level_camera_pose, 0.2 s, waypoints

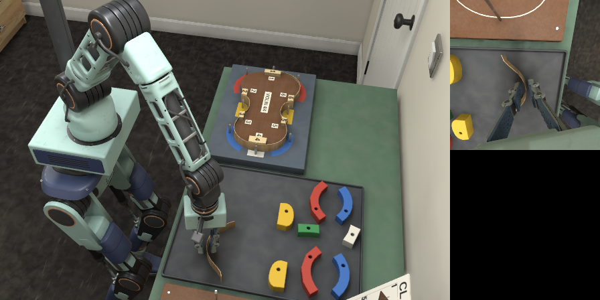R -47 1102 651, 0 100 0, -100 0 -9, 19. Base. Camera 1150, 0 75 66, 100 0 0
R488775413500600500400500491019 B500500500

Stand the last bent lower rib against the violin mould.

R488776413500600500400500491000
